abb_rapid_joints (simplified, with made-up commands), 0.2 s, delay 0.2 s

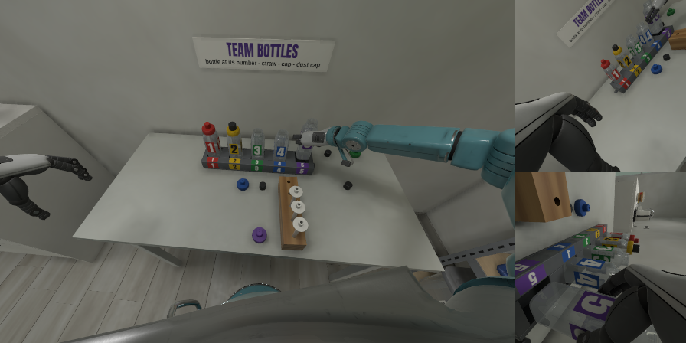R joints 80 58 -102 89 62 -7 -40, 612 -301 157, 72 -19 -66, 26 97 0, 50, tips 15 10 125, 22 75 126, 4 75 126. L joints 113 96 -103 125 88 -57 5, 397 373 293, 0 0 -100, -90 43 0, 85, tips 15 3 124, 21 -97 125, 4 -97 125. Torso joints 353. Base. Camera 127 -13 622, 61 -11 -78, -18 -98 0
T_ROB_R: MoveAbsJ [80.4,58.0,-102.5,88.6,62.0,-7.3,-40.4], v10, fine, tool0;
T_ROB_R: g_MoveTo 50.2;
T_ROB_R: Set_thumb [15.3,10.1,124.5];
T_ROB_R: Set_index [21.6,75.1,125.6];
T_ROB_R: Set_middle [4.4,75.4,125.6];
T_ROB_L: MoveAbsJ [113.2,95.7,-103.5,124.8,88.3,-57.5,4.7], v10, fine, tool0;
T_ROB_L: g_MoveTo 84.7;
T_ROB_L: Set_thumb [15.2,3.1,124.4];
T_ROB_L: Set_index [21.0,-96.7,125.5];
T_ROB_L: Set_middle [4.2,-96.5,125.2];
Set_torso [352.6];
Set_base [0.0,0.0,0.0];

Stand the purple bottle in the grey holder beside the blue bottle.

T_ROB_R: MoveAbsJ [75.5,56.0,-100.8,84.8,59.3,-3.9,-40.4], v100, fine, tool0;
T_ROB_R: g_MoveTo 35.7;
T_ROB_R: Set_thumb [17.1,35.2,121.0];
T_ROB_R: Set_index [20.9,59.6,122.6];
T_ROB_R: Set_middle [3.8,65.0,123.1];
T_ROB_L: g_MoveTo 84.5;
T_ROB_L: Set_thumb [15.5,2.8,124.8];
T_ROB_L: Set_index [21.0,-96.8,125.5];
T_ROB_L: Set_middle [4.2,-97.1,125.2];
Set_base [0.3,0.2,0.0];
